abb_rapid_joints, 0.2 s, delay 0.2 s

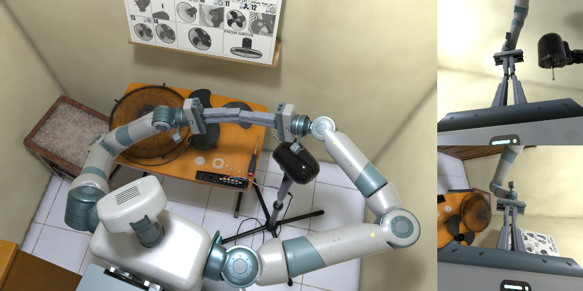R joints 100 62 -92 116 -22 39 -145, 524 -97 1137, 0 97 -26, 18 25 95, 7. L joints 42 27 -39 130 -115 30 103, 528 -71 1129, 28 -94 20, -18 -26 -95, 13. Torso joints 626. Base. Camera -102 -276 2259, 40 18 -90, 35 -94 -3
T_ROB_R: MoveAbsJ [99.8,61.6,-92.2,116.2,-21.9,39.4,-144.6], vmax, fine, tool0;
T_ROB_R: g_MoveTo 6.7;
T_ROB_L: MoveAbsJ [41.6,26.7,-38.6,129.7,-114.5,29.8,103.3], vmax, fine, tool0;
T_ROB_L: g_MoveTo 13.3;
Set_torso [626.5];
Set_base [0.0,0.0,0.0];

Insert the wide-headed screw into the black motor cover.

T_ROB_R: MoveAbsJ [100.3,64.8,-92.7,114.8,-20.1,42.8,-144.9], vmax, fine, tool0;
T_ROB_R: g_MoveTo 4.4;
T_ROB_L: MoveAbsJ [43.2,31.8,-40.3,129.8,-108.9,27.5,96.8], vmax, fine, tool0;
T_ROB_L: g_MoveTo 16.3;
Set_torso [627.4];
Set_base [0.0,0.1,0.0];
